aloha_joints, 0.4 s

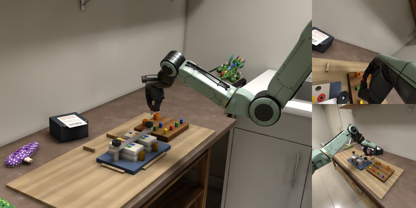R joints -27 18 96 -31 -84 44, 656 187 938, 9 -4 -100, 93 -37 9, 1, tips 22 40 128, 25 66 130, 8 54 75, -13 52 68. Torso joints 713. Base. Camera -459 1140 1477, 71 -62 -33, -64 -76 5
[-0.472, 0.314, 1.672, -0.536, -1.463, 0.760, 0.01, 0.022, 0.040, 0.128, 0.025, 0.066, 0.130, 0.008, 0.054, 0.075, -0.013, 0.052, 0.068, 0.713, 0.000, 0.000, 0.000]

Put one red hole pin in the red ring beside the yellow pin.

[-0.622, 0.329, 1.647, -0.509, -1.443, 0.735, 0.00, 0.023, 0.048, 0.125, 0.026, 0.059, 0.127, 0.008, 0.054, 0.075, -0.013, 0.052, 0.068, 0.713, 0.000, 0.000, 0.000]
